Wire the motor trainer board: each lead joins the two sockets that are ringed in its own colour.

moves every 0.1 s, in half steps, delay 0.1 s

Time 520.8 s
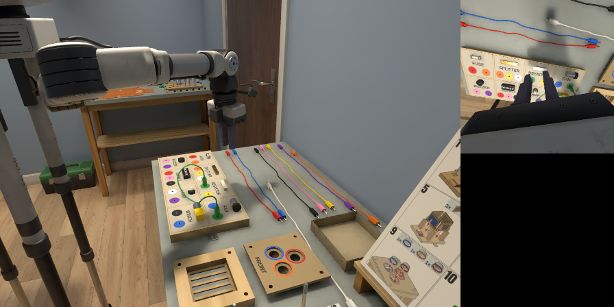C525 R496584445508599507569500428023e436520370

R500518586519468485500
R500522584519466485500
R498524584519466485500
R498526582521468487500e525560511
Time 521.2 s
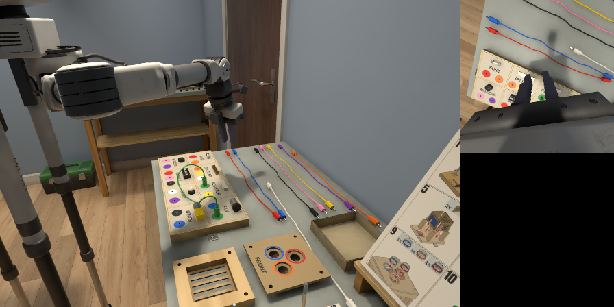C525 R496588463515596523584500446023e441528372

R498528580522468489500
R498530578522468491500
R497530576524468491500
R497530572524466493500
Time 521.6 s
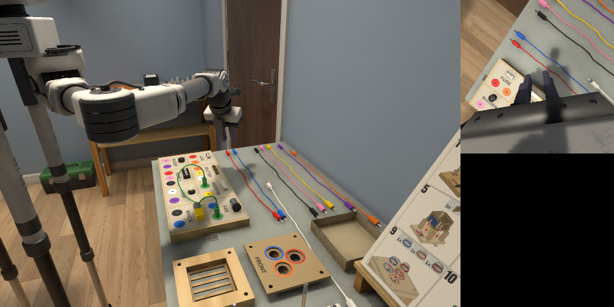C525 R496594479514590541594500467023e446541375

R497532566524466495500
R497532560524468495500
R495534556524468497500
R494532550524468499500
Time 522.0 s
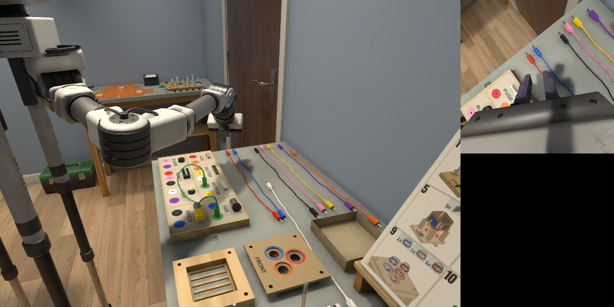C525 R495601492505581558600500491023e449555379

R496532544524468501500
R498530536524466501500
R497530532524466503500
R497528524524470503500
